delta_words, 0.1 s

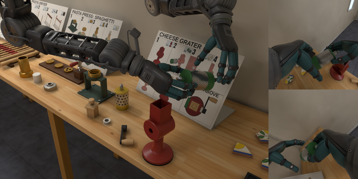R 154 351 641, 90 25 35, 29 25 -92, 51, tips 15 15 124, 21 81 126, 4 82 125, -12 76 122. L 223 339 670, -35 93 -14, -38 0 92, 96, tips 15 12 123, 21 -106 124, 4 -106 125, -13 -107 122. Camera 637, 0 52 86, 100 0 0

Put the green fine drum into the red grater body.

R right 1 away 1 tipaway 0 close 15t502525495i499484498m501491499r500500500 L left 2 down 3 cw 1 tipleft 1
